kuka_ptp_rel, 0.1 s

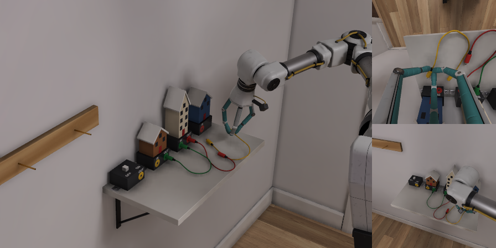R joints 108 58 -103 126 77 -86 14, 582 -260 42, 25 -12 -96, 57 82 4, 4, tips 0 -17 199, 3 -1 199, -5 3 200. Torso joints 269. Base. Camera -213 1381 1095, 44 -75 -49, -85 -53 3

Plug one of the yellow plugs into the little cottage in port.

PTP_REL {A1 -0.15, A2 -2.42, A3 0.69, A4 -0.55, A5 0.53, A6 0.04, A7 -0.13}
GRIP(6.4)
